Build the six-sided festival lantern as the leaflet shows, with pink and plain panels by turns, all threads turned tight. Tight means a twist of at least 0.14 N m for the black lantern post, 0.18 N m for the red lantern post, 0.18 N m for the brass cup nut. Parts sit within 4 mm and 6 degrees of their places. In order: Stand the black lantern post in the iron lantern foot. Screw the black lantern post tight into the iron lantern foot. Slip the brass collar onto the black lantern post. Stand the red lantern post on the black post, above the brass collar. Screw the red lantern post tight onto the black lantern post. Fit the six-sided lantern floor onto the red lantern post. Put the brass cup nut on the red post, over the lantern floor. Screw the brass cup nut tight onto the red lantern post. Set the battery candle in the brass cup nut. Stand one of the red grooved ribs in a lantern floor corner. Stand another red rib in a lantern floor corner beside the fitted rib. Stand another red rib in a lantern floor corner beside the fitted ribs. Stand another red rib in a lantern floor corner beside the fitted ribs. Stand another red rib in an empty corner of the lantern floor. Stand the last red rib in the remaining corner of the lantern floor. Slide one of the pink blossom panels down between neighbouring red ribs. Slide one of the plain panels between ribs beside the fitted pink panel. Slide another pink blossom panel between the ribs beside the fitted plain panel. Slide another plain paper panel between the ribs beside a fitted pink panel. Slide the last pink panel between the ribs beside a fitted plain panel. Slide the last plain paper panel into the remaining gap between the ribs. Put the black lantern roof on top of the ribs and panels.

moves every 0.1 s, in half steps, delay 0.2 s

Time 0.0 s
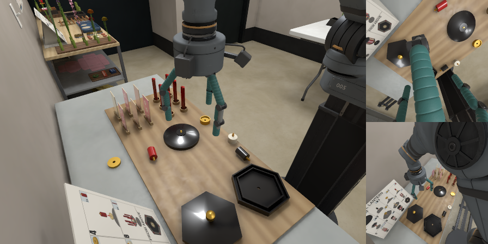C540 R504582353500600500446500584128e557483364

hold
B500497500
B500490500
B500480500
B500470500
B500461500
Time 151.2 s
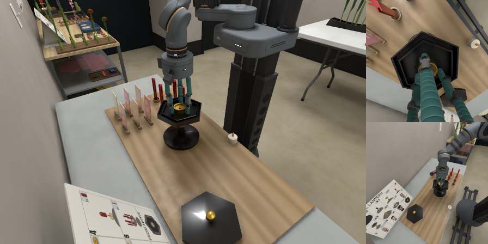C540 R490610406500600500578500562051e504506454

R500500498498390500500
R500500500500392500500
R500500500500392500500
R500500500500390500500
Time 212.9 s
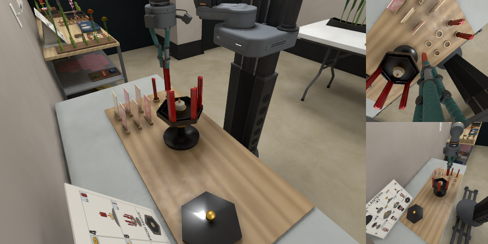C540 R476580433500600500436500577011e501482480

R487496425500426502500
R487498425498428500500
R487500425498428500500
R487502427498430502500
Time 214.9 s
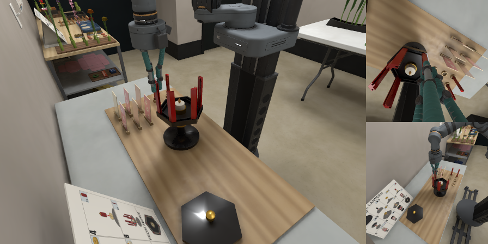C540 R470587402500600500402500479011e495495452

hold
hold
R498502500500500500512
hold
hold
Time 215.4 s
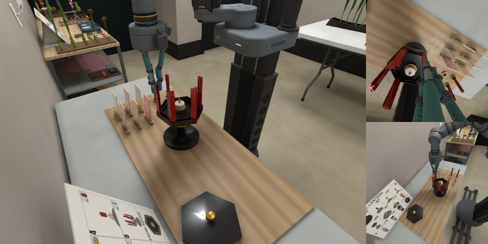C540 R470587402500600500402500479013e495495452

hold
hold
hold
hold
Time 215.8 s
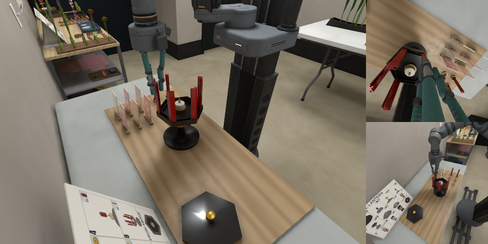C540 R470587402500600500402500479024e495495452

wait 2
R500488500500500500512
R500474500500502500500
R500450502500504500500
R498436512500508500500e505480519
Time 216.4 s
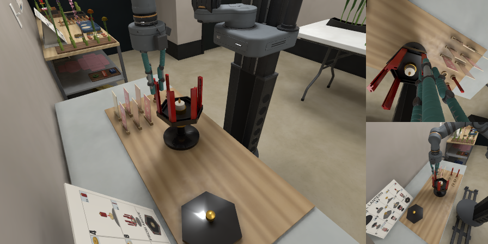C540 R470586402500600500402500479024e495495452

R490450552500516500500
R482474594502524500500
R477490617500526500500
R475500619500526500500
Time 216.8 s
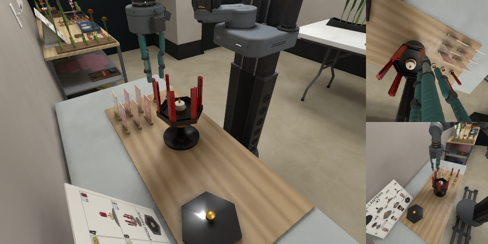C540 R469575406500600500401500486036e496490458

R477514617502526498500
R478528612502526498500
R477544606502526500500
R481556600502526500500
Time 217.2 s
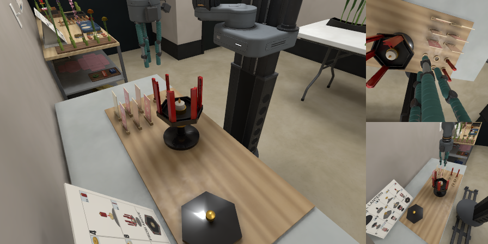C540 R464576434500600499400500508036e496482482

R482568594502526500500
R481576590500526500500
R483580588500526500500
R484576585500524500500e479530537
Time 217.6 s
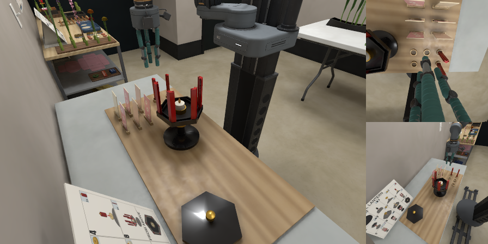C540 R460589456500600500404500527036e493484492

R487566575500520500500e478530532
R489556560500518500500
R491542538500512500500
R494528517
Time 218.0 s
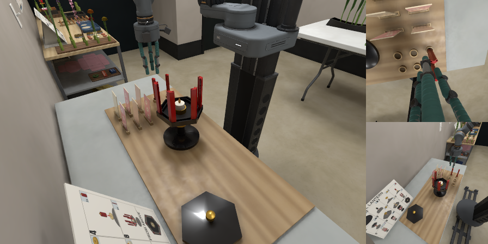C540 R457605473500600500409500543036e488490498

R499514506
hold
hold
hold
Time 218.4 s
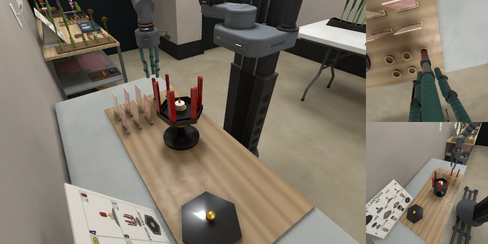C540 R456610477500600500411500546036e486491499

R502508498
R506520497
R506536499
R502544500
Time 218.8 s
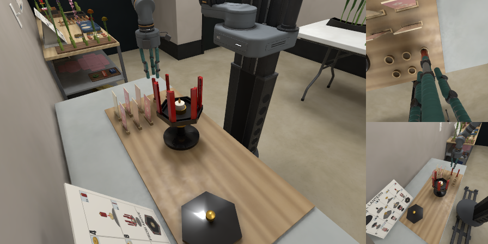C540 R456612476500600500411500546036e486493498

R500538500
R500526500
R500512500
R502504500
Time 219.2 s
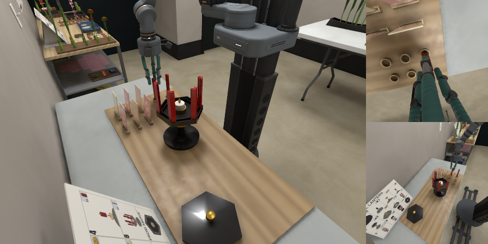C540 R457620476500600500411500546036e483497496

hold
R500500500
R500500500500500500464
hold
R500500500
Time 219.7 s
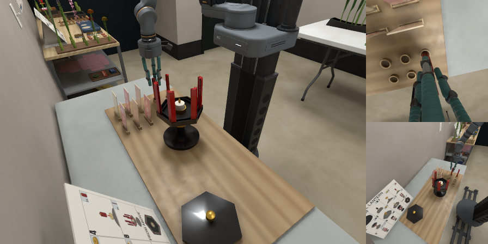C540 R457621476500600500411500546036e483498496

hold
hold
hold
hold
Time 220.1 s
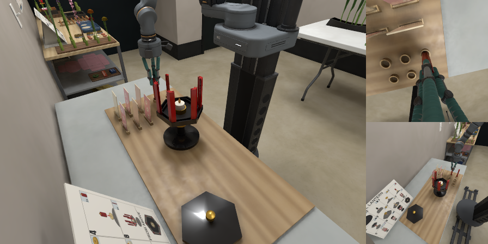C540 R457621476500600500411500546013e483498496

hold
hold
hold
hold
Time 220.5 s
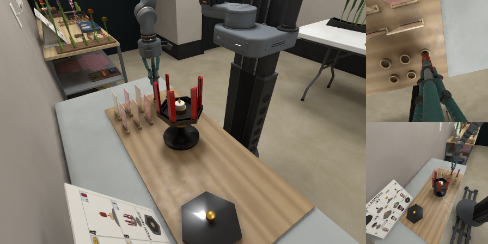C540 R457621476500600500411500546012e483498495

hold
R500488500
R502474498
R508452489500496500500
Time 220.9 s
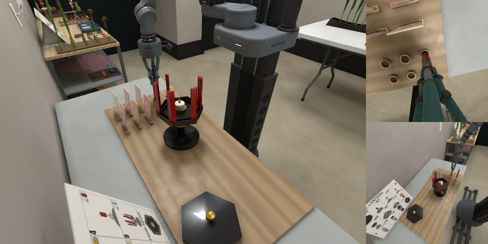C540 R457620476500600500411500546011e483497496

R517436477500490500500
R530424459502480500500
R544418445502474500500
R549414436502472498500
